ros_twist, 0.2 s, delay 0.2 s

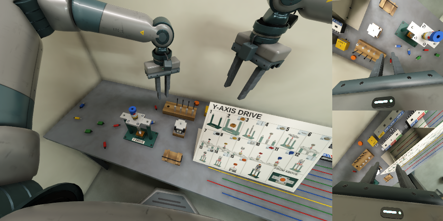R 505 -180 1106, 0 0 -100, -87 -50 0, 61. L 552 91 999, -2 0 -100, -51 86 1, 26. Base. Head 9 50. Camera 132 11 1397, 63 10 -77, 15 -99 0

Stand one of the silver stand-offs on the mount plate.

right_twist: {linear: {x: 0.000, y: -0.002, z: 0.000}, angular: {x: 0.00, y: 0.00, z: 0.00}}
right_gripper: {position: 0.061}
left_twist: {linear: {x: 0.101, y: -0.090, z: -0.166}, angular: {x: -0.02, y: 0.00, z: 0.47}}
left_gripper: {position: 0.026}
cmd_vel: {linear: {x: 0.000, y: 0.000}, angular: {z: 0.00}}
head: {pan: 0.00, tilt: 0.00}
